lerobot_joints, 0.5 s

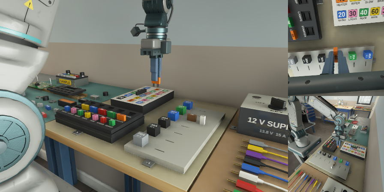R joints 8 19 15 102 -6 60 99, 536 35 150, 0 0 -100, 100 1 0, 8. Torso joints 475. Base. Camera -12 -294 275, 79 54 -29, 57 -82 0
{"j1.pos": 7.6, "j2.pos": 18.6, "j3.pos": 14.6, "j4.pos": 101.7, "j5.pos": -5.5, "j6.pos": 60.2, "j7.pos": 98.5, "grip.pos": 7, "t1.pos": 474.9, "forward.pos": 0.0, "left.pos": 0.0, "turn_left.pos": 0.0}

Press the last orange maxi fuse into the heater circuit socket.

{"j1.pos": -2.8, "j2.pos": 12.3, "j3.pos": 18.3, "j4.pos": 108.2, "j5.pos": -4.5, "j6.pos": 60.2, "j7.pos": 112.5, "grip.pos": 0, "t1.pos": 474.9, "forward.pos": 0.0, "left.pos": 0.0, "turn_left.pos": 0.0}
